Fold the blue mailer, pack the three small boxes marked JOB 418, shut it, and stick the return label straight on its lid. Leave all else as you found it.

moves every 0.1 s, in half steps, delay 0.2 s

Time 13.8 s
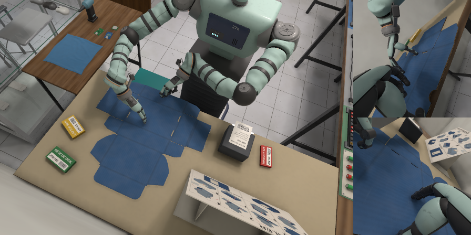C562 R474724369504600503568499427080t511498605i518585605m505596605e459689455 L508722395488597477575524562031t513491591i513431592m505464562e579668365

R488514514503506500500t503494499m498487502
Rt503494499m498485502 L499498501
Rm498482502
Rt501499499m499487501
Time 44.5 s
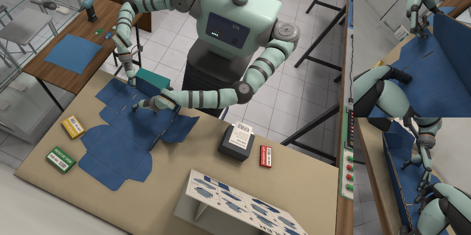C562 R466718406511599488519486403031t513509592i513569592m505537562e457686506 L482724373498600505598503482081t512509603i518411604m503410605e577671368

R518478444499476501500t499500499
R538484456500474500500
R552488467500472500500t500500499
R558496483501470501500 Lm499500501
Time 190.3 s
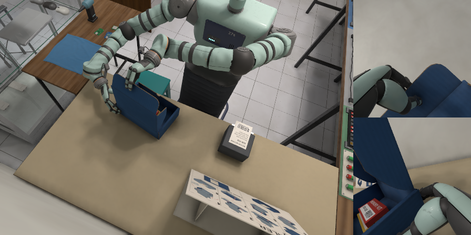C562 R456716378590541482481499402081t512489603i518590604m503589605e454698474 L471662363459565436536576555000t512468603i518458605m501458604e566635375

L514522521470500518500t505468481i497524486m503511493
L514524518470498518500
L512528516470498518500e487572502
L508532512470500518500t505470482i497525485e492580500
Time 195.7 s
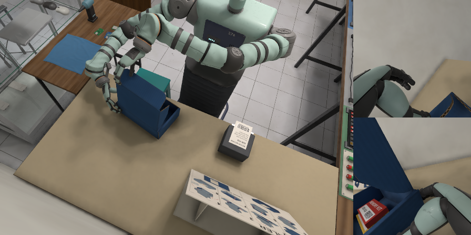C562 R457716379589541479477500403081t512489603i518588605m503589605e454698478 L467660371481595474554532578054t512494604i518427605m504427605e560640381

Ri500502499 L526538534516500488500
L524542530518500486500
L521546527521500486500t501502500
L517550520521500486500
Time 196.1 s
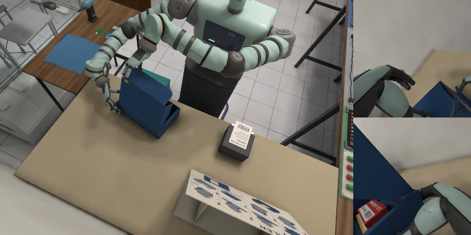C562 R457716379589540479477500403081t512489603i518589604m503589605e454698478 L473668379489598485557518580054t512493604i518427605m504427605e561643378

L514550518515500489500
L512548516497500500500
L513546515479500514500t501499501
L512550514475500518500
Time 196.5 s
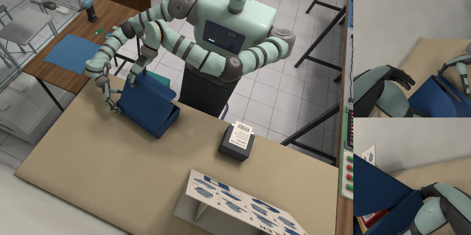C562 R457716379589540479477500403081t512489603i518589604m503589605e454698478 L477679384498600497558504582057t512497604i518427605m504427605e561648378

L512552511478500515500t501496501
Ri500499501 L507534507486500509500
L503510500t501492500
Ri500497501 Lt501491500
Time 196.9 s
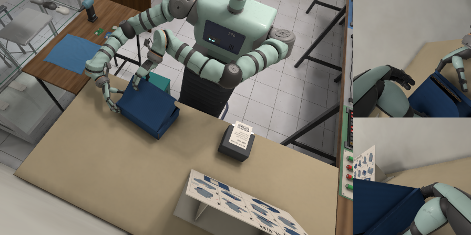C562 R457716379589540479477500403081t512489603i518591603m503590605e454698478 L478690386487597482556523579060t513500604i518427605m504427605e562655375

Lt501491500
Lt501491500
Ri501497501
hold
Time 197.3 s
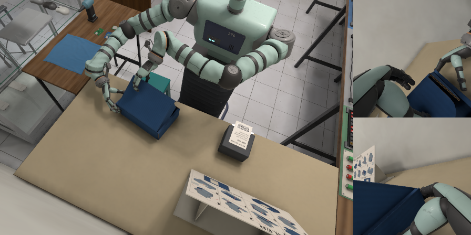C562 R457716379589540479477500403081t512489603i517590604m503590605e454698478 L478691386487597481556523579057t513496604i518427605m504427605e563656375

Lt501493501
Ri500496501
hold
Ri500495501
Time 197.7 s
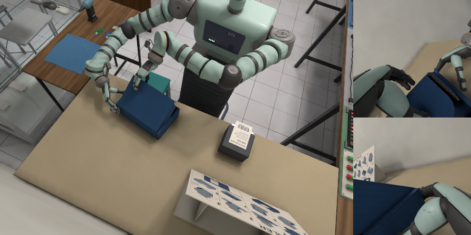C562 R457716379589540479477500403081t512489603i518590604m503590605e454698478 L478691386487597481556523579055t513494605i518427605m504427605e562656375

Ri500494502 L501498499497500503500
Ri500493502 L500510497493500505500
Ri500491502 L500526497489500509500
Ri500490503 L503532503484500512500
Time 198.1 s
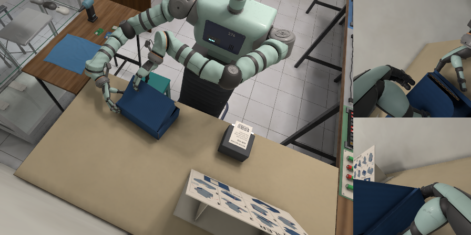C562 R457716379589540479477500403081t512489603i518589604m503590605e454698478 L478691386486597480556525579054t512494605i518427605m504427605e563656375

Ri500489503 L506534505482500514500
Ri500488503 L509534508482500514500t502495499
Ri500487503 L509532508484500512500e496518507
L506522505488500508500
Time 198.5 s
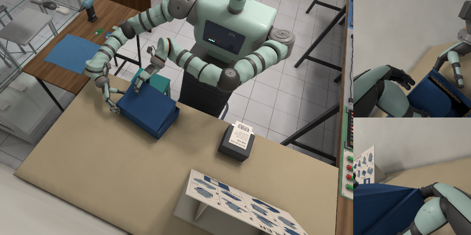C562 R457716379589540478477500403081t512489603i518587604m503590605e454698478 L479699387478593470554537576054t512494605i518427605m504427605e563660375

Ri500488502
hold
Lt502496501
Lt502496501
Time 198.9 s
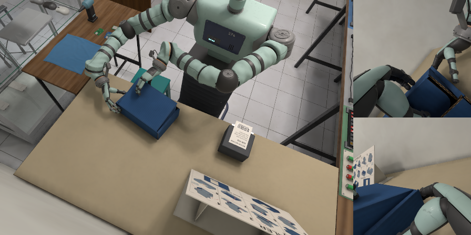C562 R457716379589540478476500403081t512489603i517584605m503590605e454698478 L479703388474590464552544573054t512494604i518427605m504427605e562663375

L504494501506500497500t502502501i500494500m500494500
L507494504515500489500t502507501i500490500m500490500
L507494507522502485500t502508501
L507494507522502485500t502506500
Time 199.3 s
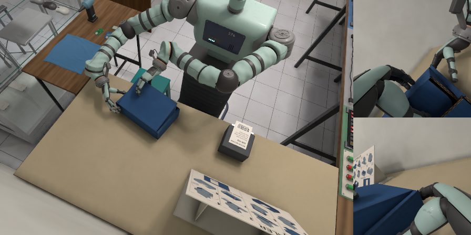C562 R457716379589540478476500403081t512489603i517582606m503590605e454698478 L480703388477592468554540574061t513497605i518423605m504424605e563663375

Ri500494501 L509498505519500488500t501503500
Ri500496501 L507504507515500489500t499501499
L506510505510500492500
Ri500499500 L504514504507500495500
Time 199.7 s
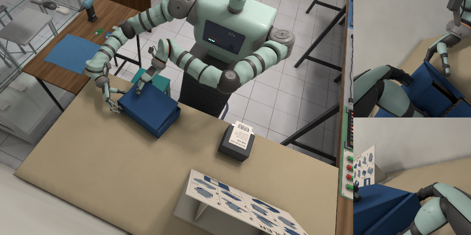C562 R457716379589540479477500403081t512489603i518576607m503590605e454698478 L481703390487598483557522579076t514505605i518417605m504416605e563662374

Ri500501500 L504516504t499500500
Ri500502500 L504516504m500502500
Ri500502499 L503516503m500502501
Ri500508498 L504516501499500501500m500503501
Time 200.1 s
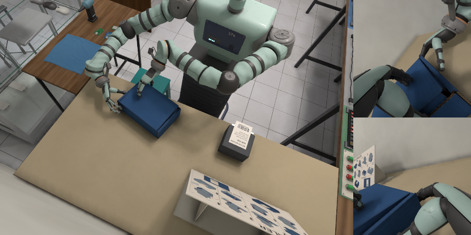C562 R457716379589540479477500403081t512489603i518577607m503590605e454698478 L482706391490599486558517580076t513505604i518416605m503415605e563664374

Ri500511498 L504510501
Ri500510498 Lm500503501
Lm500504501
Lm500505501
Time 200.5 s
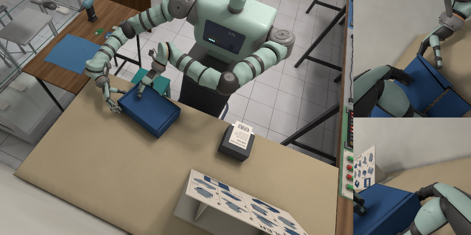C562 R457716380589540479477500403081t512489603i518586605m503590605e454698478 L482709391489598485558518579076t513505605i518417605m503415605e563665375

R501496501 L503500500
R475492515500502500500 L511472494503502500500m500506501
R444486535501506501500 L523434486503504503500
R440476551503512506500e495490533 L547426469502510504500m501500500e547462445
R450466558505516513500 L573440453503516506500m500497499
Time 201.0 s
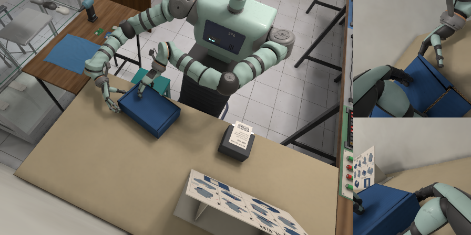C562 R455716381589540478476500403081t512489603i518589604m503589605e454698478 L483707391489598486559518579075t513505605i518417605m503418606e564664373

R463456553507520519500 L586450443505520507500
R473448545510522525500 L589454438502520507500
R478448539511520529500 L590460439502516507500
R479450535510518531500 L591466442503514506500
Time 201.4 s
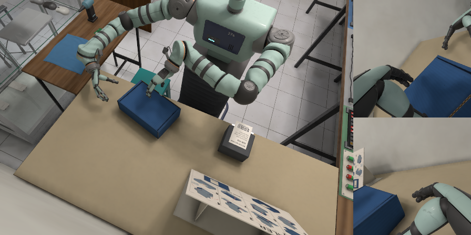C562 R442710392582549469465500406081t512489603i518589604m503589605e452692490 L496693381483598489566519572075t513505605i518417605m504418605e580659358

R488456525509510532500 L589476440502508504500
R501466514507502534500 L587488436500500503500
R506470508507500536500 L580494424501498501500
R506470505507498536500 L571496413501498501500
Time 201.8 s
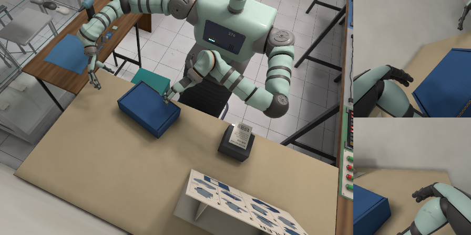C562 R437700399563569465453498412081t512489603i518589604m503589605e450678502 L515686368477597493572522566075t513505605i518417605m503417605e605659347

R506470505507498536500 L571496413500498503500
R506470508506498538500 L574494418500496503500
R508470510506498538500 L581494425500496503500
R509472508507498536500 L587496431500498503500
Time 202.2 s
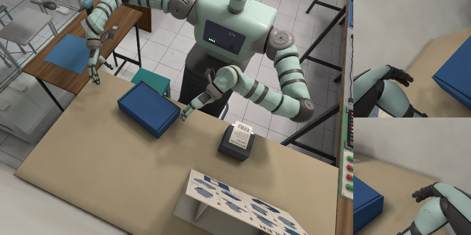C562 R437695400542586470455490411081t512489603i518589604m503589605e449666505 L531686350475597493571523567075t513505605i518417605m503417605e629661346

R522478496503500532500 L592496437500498503500
R543486482497504530500e497482489 L596496444500498503500
R558494460488506525500 L601496457
R565500437483506519500 L606494466501498501500
